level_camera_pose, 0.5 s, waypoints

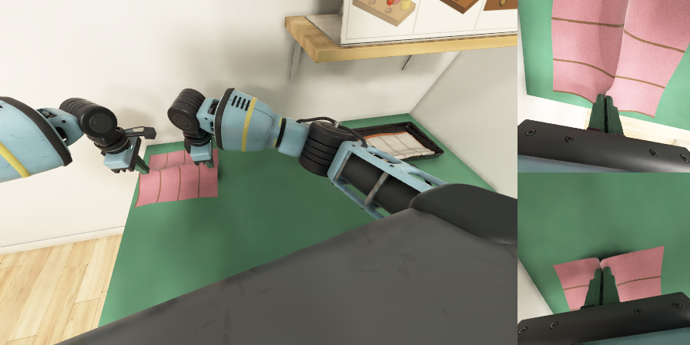R -158 439 353, -2 100 9, 15 9 -98, 2. L -363 439 327, -1 100 8, 15 8 -98, 2. Base. Head -19 54. Camera 483, 0 81 58, 100 0 0
R460610338498600509515509402002 L409610332499600508515508402002 B500500500 E500500

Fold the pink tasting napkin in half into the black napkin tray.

R461594338494594534516535408003 L410593331494594533516534407003
